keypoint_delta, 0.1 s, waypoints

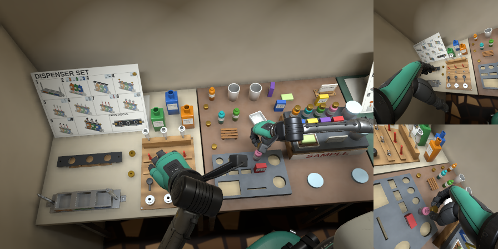R 217 932 441, 9 99 -13, -57 16 81, 14, tips 16 32 124, 23 59 125, 6 62 125, -9 41 58, -21 41 52. L -53 630 215, -1 100 0, 54 0 -84, 96, tips 15 12 123, 21 -106 124, 4 -106 125, -13 -107 122, -28 -104 102. Base. Camera 1056, -5 87 50, 100 6 0

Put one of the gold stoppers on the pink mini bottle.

R498506494494502507510498485t501514495i499493498m500491496r500500500l500501499 L500499500501500499501501499 B500500500
